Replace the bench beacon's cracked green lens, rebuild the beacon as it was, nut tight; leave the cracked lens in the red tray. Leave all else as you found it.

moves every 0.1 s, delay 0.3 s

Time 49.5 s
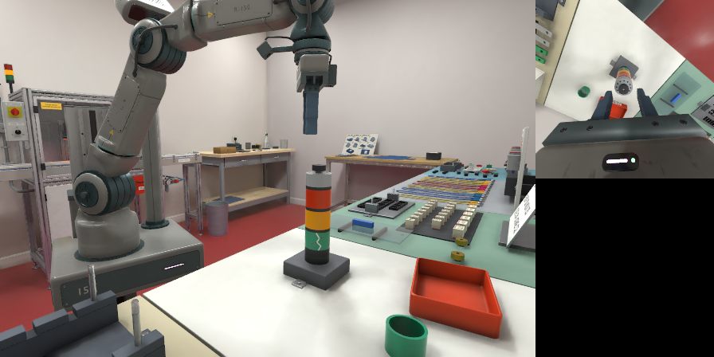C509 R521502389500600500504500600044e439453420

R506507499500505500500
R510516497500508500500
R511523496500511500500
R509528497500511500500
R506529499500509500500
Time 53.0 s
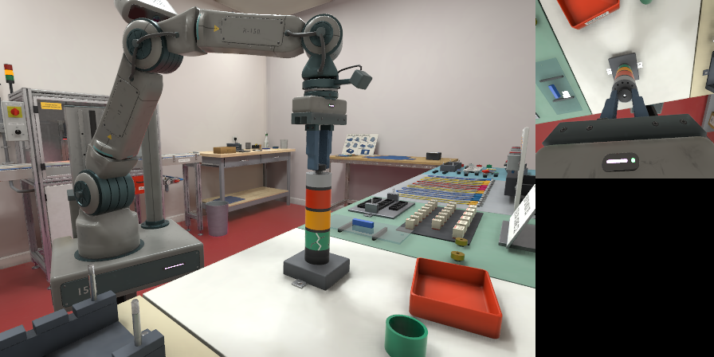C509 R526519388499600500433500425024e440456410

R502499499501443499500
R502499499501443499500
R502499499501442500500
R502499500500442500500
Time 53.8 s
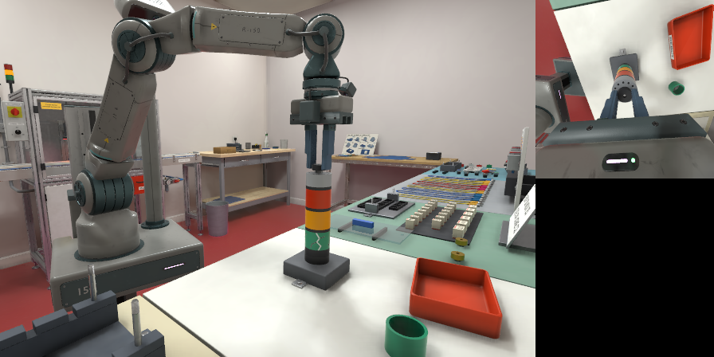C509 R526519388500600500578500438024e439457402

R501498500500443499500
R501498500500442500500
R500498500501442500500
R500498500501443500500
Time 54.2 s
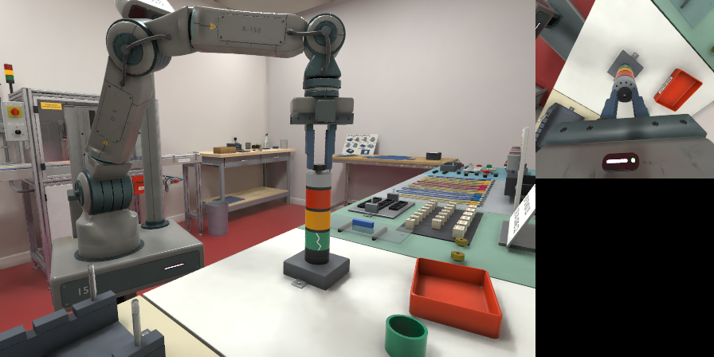C509 R526519388500600500599500514024e438459398

R500498500500443500500
R500498500500450500500
R500498500501463500500e500509484
R499499500501474500500e502520470
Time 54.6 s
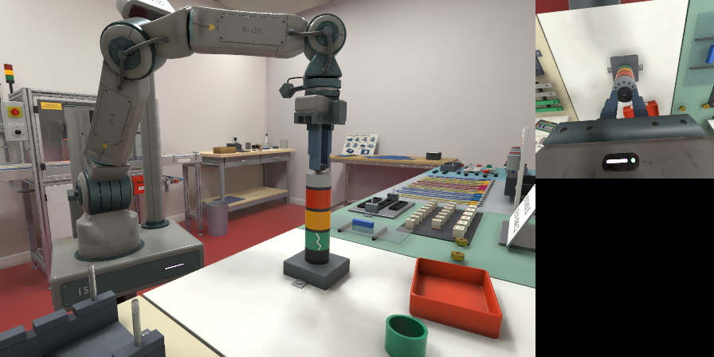C509 R526519388500600500558500582024e438461393

R499498499500485500500e502521470
hold
R499498499500499500500
hold
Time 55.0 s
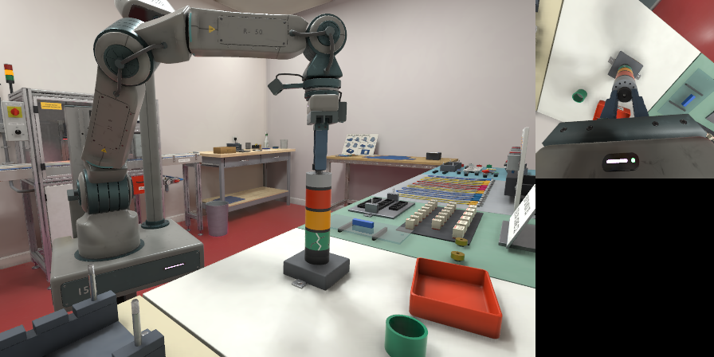C509 R526519388500600500504500600024e438465386

hold
R499498499500513500511
R499498499500527500500
R499498500500541500500
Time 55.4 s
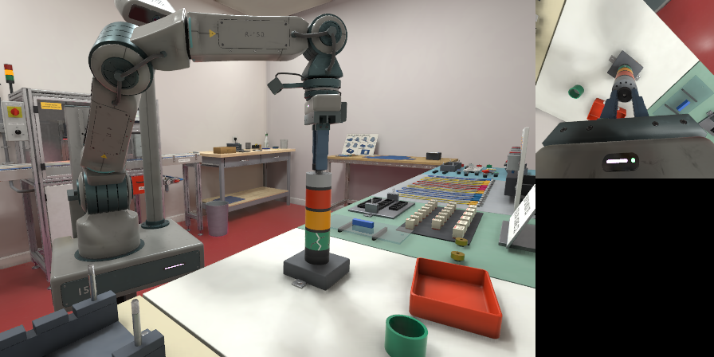C509 R526519389500600500498500600024e438468382

R500500501500551500500
R501500501500556500500
R500500500500557500500
R500500500500557500500
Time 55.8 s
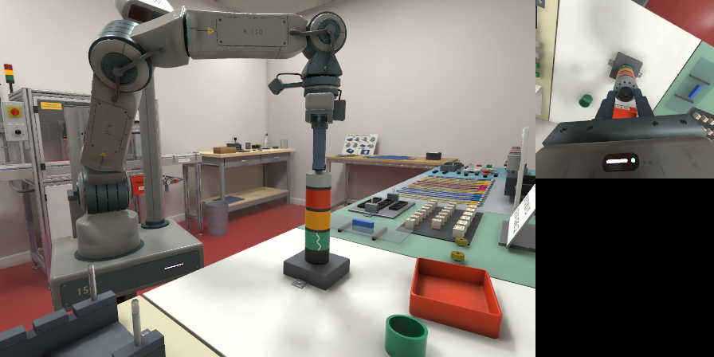C509 R526518388500600500531500595035e438466384

R499500500500558500500e499493511
R500500500499558500500
R500501500499557500500
R500500501500557500500
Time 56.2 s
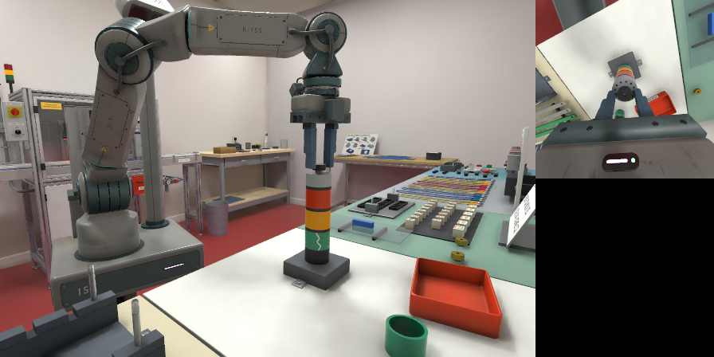C509 R526518388500600500590500544035e438462390

R499499501500557500500
R500500500500558500500
R500500500499558500500
R500500500500557500500
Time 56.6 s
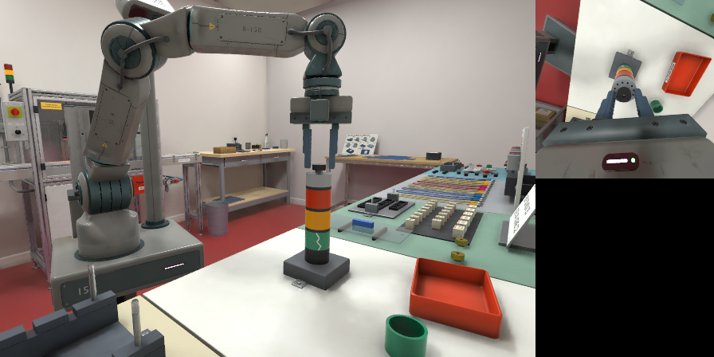C509 R526518388500600500593500464035e438460395

R500499500500557500500
R500500500500557500500
R500500500500557500500
R500500500500558500500
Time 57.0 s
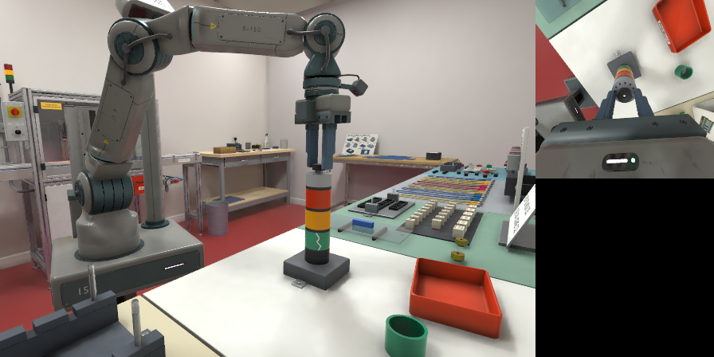C509 R526518388500600500538500407035e438458401

R500500500500558500500e501499507
R500500500500557500500
R499500499500557500500
R499500500500557500500
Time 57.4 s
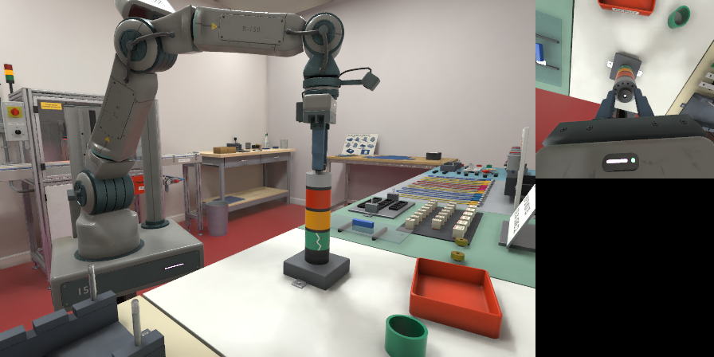C509 R526518388500600500458500409035e439456405

R500500500500558501500
R500500500500558501500
R500500500499557500500
R500500501499557500500
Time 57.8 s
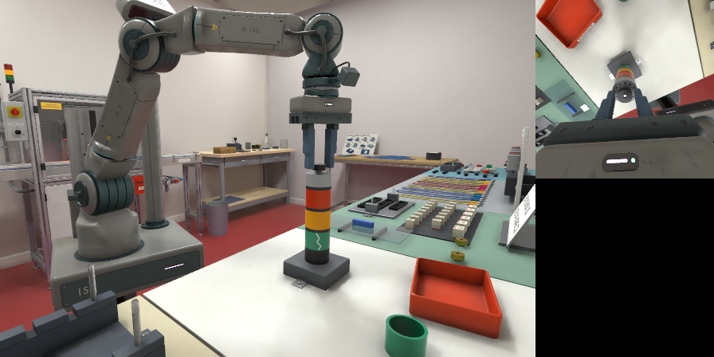C509 R526518388500600500405500468035e440456408

R500499501500557500500
R500500500500557500500
R499500499500558500500
R499500500500558500500
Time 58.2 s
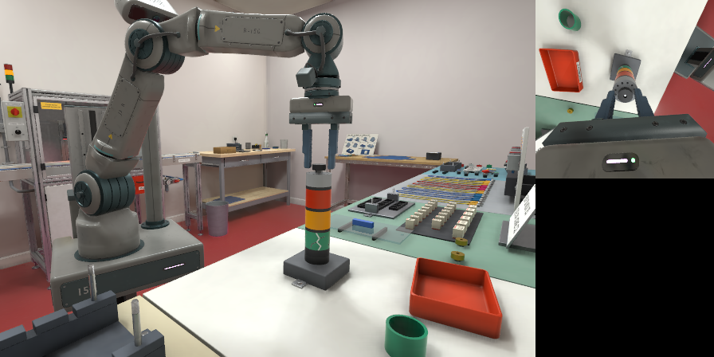C509 R526518388500600500412500548035e441456412

R500500500500555500500
R500500500500541500500
R500500500500525500500
R500501499500517501500
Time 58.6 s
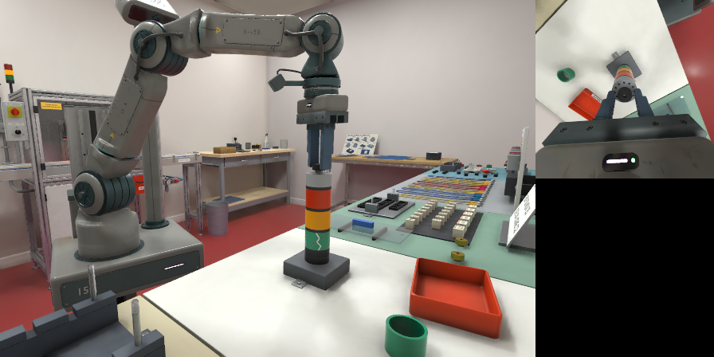C509 R526518388500600500475500597035e442455416

R500501500500514501500e506501513
R500500501500508500500
hold
hold
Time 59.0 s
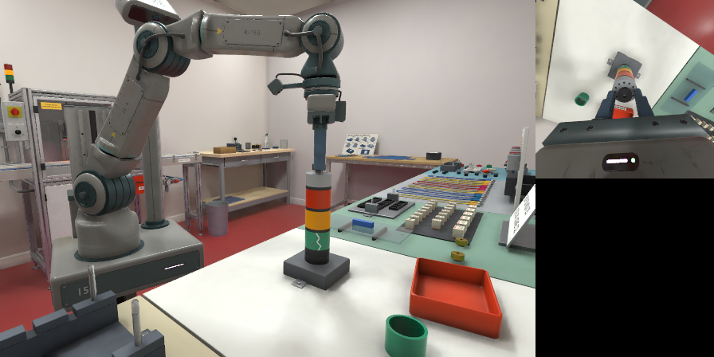C509 R526518388500600500519500598035e443455417

R500500498500500500500
R501500500500498500465
R500500500500487500500
R500500500500474500500
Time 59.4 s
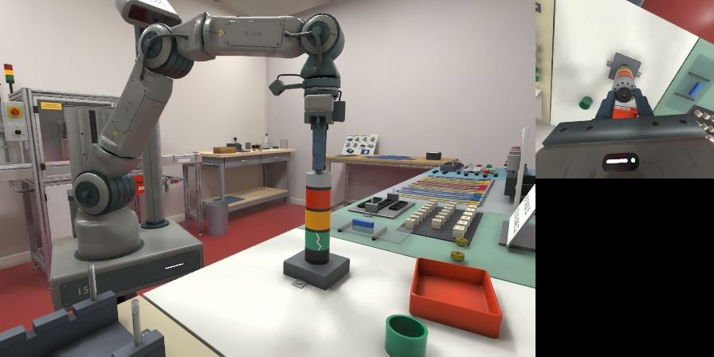C509 R526518388500600500526500596035e444455421

R500500500500459500500
R500500500500448500500
R500500500500443499500
R500500500500443499500
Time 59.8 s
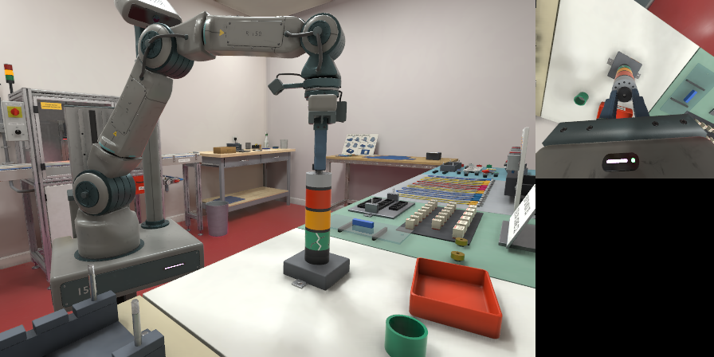C509 R526518388500600500509500600025e444455420

R500499500500443500500
R500499499500442500500
R500499499501442500500
R500499499501443499500
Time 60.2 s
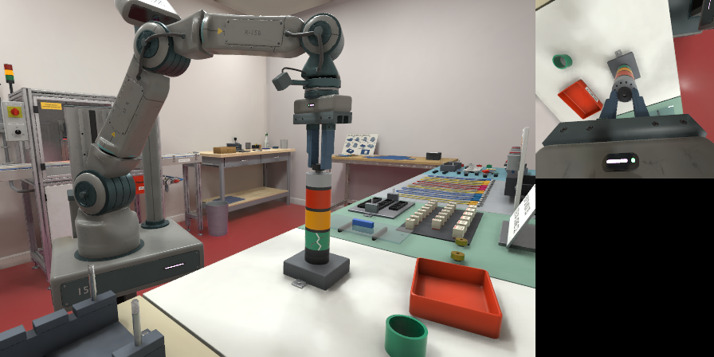C509 R526518388500600500437500578025e443455417

R501499499500443499500
R501499499500442500500
R501499499500442500500
R501499499500443499500
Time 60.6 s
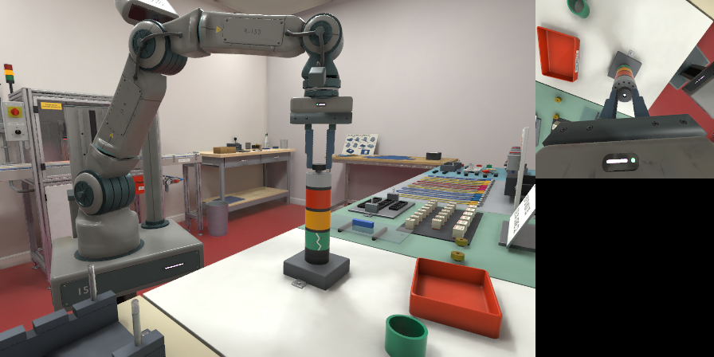C509 R526518389500600500400500508025e441455414

R502499499500443499500
R502499499500442499500
R502499500501442499500
R502499500501443499500
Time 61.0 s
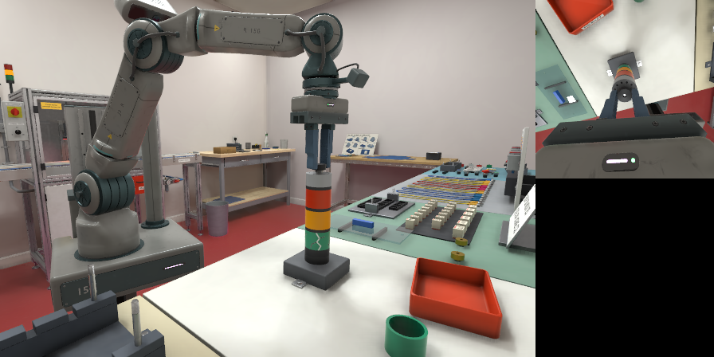C509 R526518388500600500426500432025e440456410

R502499500500443499500
R501499500500443500500
R501499500500442500500
R501498500500442499500
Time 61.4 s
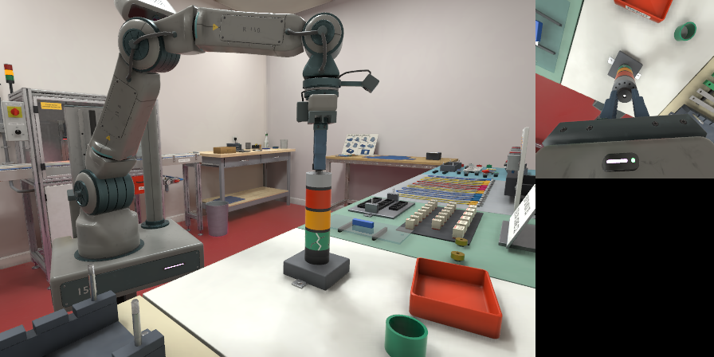C509 R526518388500600500499500400024e440456407

R501498500501442499500
R501498500501443499500
R501498500500443500500
R501498500500443500500
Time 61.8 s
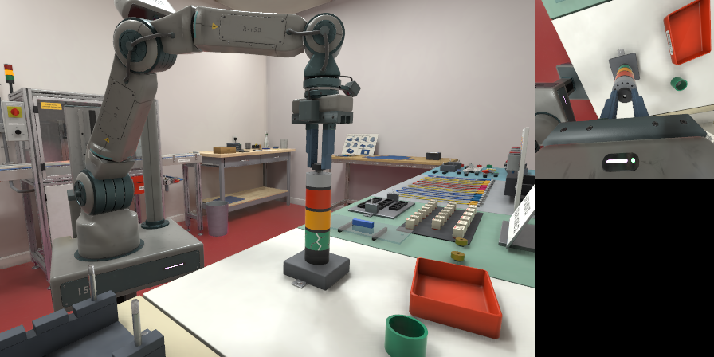C509 R526518388500600500572500431024e439457403

R501498500501442500500
R501498500501442500500
R502498500501442500500
R502498500500443499500
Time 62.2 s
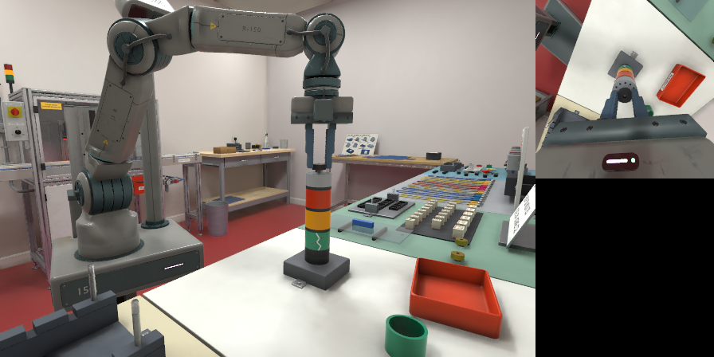C509 R526518388500600500600500505024e438458399

R502498500500443499500
R502498500500446499500
R502498500501457500500e500508486
R502499500500470500500e502516475
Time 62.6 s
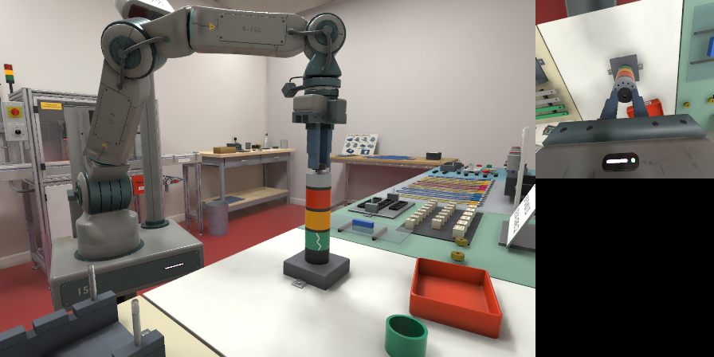C509 R526518388499600500565500576024e438460394

R502498500500480499500e502522469
R502498499
hold
hold
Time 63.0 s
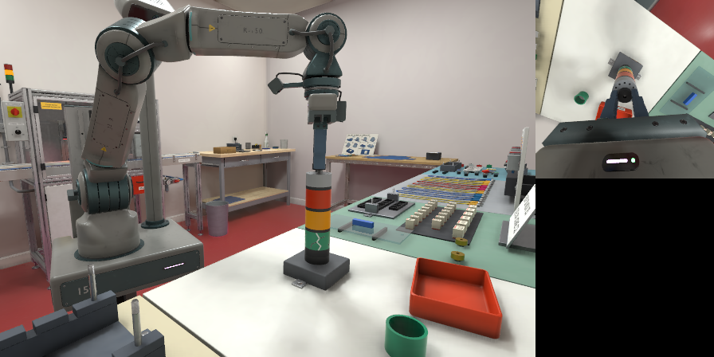C509 R526518388499600499508501600024e438464387

R502498500500512499511
R502498500500526499500
R501499500500541499500
R500500500500551499500
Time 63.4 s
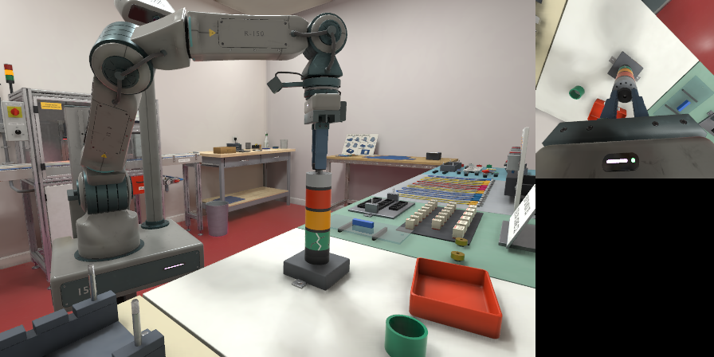C509 R526518389499600500499500600024e438468382

R500500500500557500500e499492511
R500500501500558500500
R500500500500557500500
R499500500500557500500
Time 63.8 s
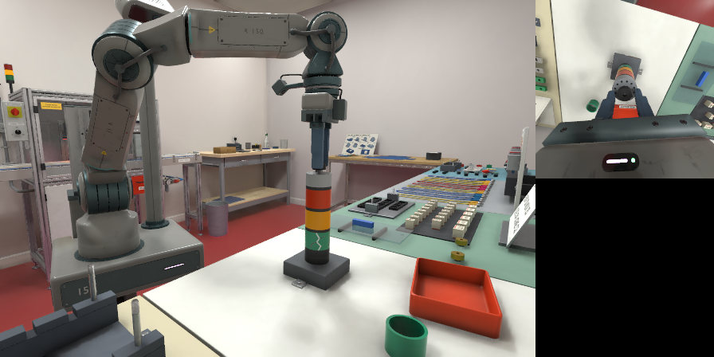C509 R527518388500600500549500587035e438465386

R499500500500557500500
R500500500499557500500
R500500500499557500500
R500500501500558500500
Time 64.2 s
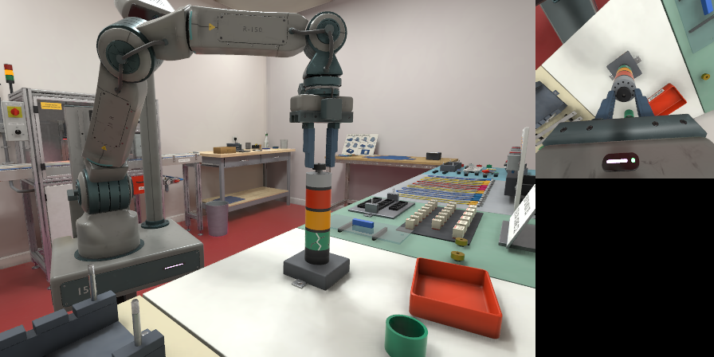C509 R526518388500600500597500524035e438462391

R500500500500558500500
R500500500500557500500e501497509
R500500500500557500500
R499500499500557500500
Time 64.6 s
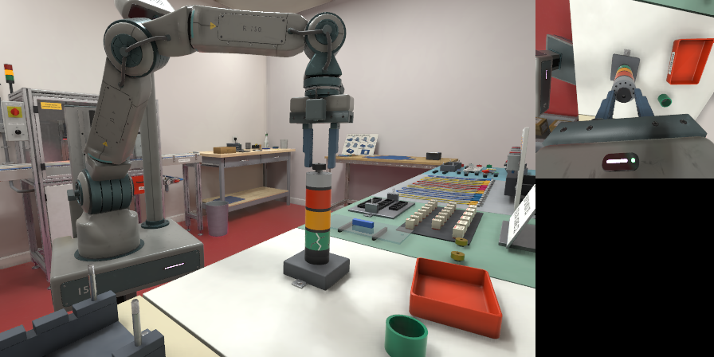C509 R527518388500600500584500446035e438459397

R499499500499558500500
R500500500500558500500
R500500500500557500500
R500500500500557500500
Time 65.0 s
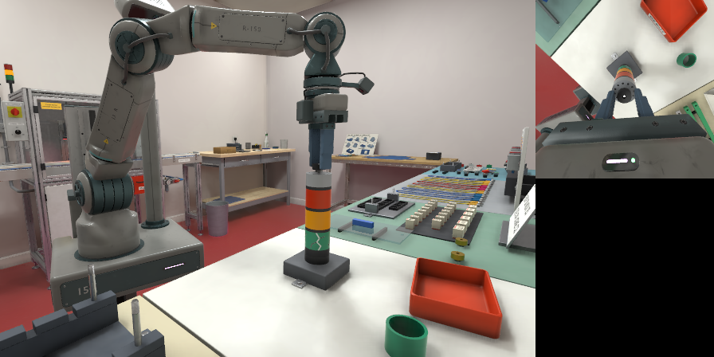C509 R526518388500600500518500402035e439458401

R500500500500557500500
R500501500500557500500
R500500499500557500500
R500500500500558500500
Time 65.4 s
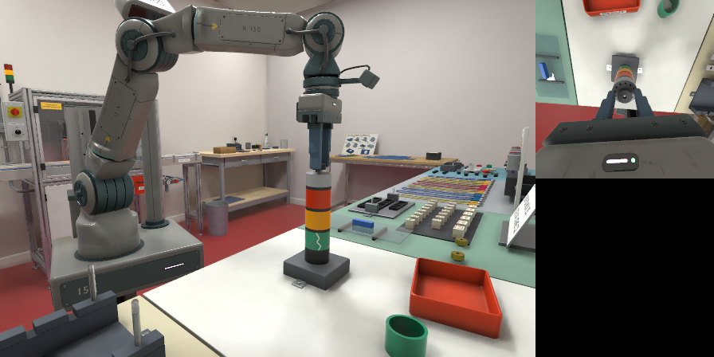C509 R526518388500600500440500420035e439456406

R500500500500558500500
R499500500500557500500
R499500500500557501500
R500500500500557501500
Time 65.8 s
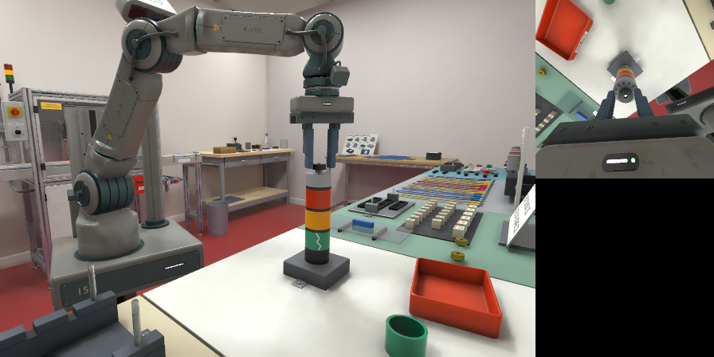C509 R527518388500600500401500488035e440456410

R501500500500557500500e502501505
R500500500499558500500
R499500500499558500500
R500500500500555500500
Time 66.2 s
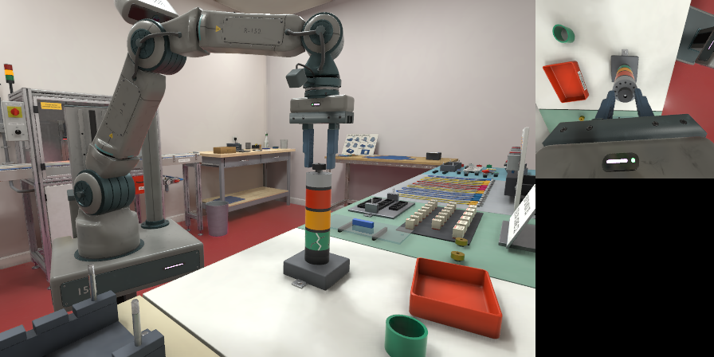C509 R526518388500600500423500564035e442456413

R500500500500541500500
R499500499500525500500
R500501500500517501500
R500501500500514500500e506501513
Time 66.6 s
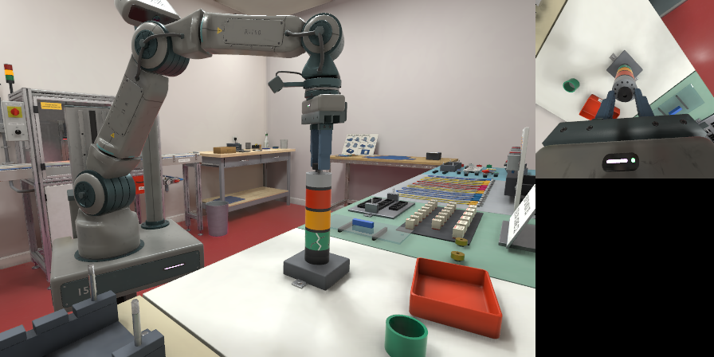C509 R527518388500600500494500600035e442456416

R500500500500508500500
hold
hold
R500500499500500500500
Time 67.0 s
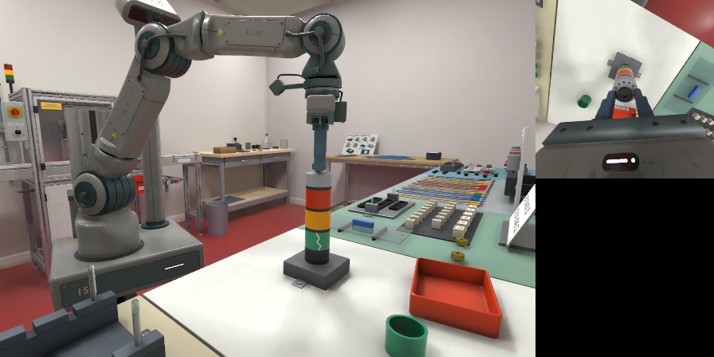C509 R526519388500600500524500597035e444456419

R500500501500498500465
R500500500500487500500
R500500499500474500500
R500500500500459500500
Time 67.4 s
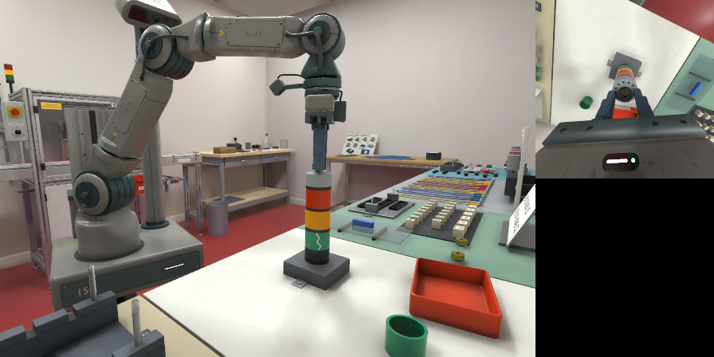C509 R526518388500600500526500596035e444456420

R500500500500448500500
R500499499501443499500
R500499499500443499500
R500499499500443499500
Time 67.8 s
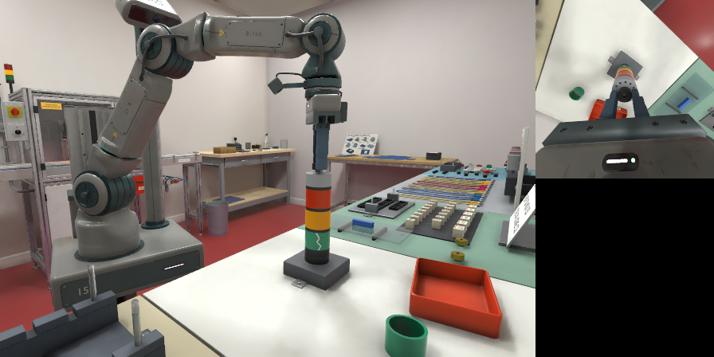C509 R526518388500600500493500600025e444456419

R500499499500442500500
R500499499500442500500
R501499499500443500500
R501499499501443500500
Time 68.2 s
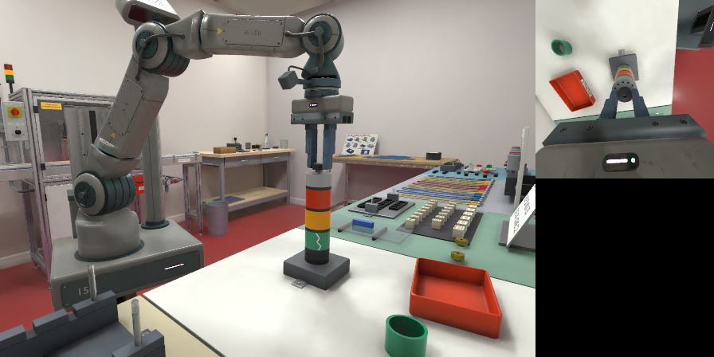C509 R526518388500600500423500564025e442456416

R501499498501442500500
R501499498500442499500
R502499498500443499500
R502499499500443499500
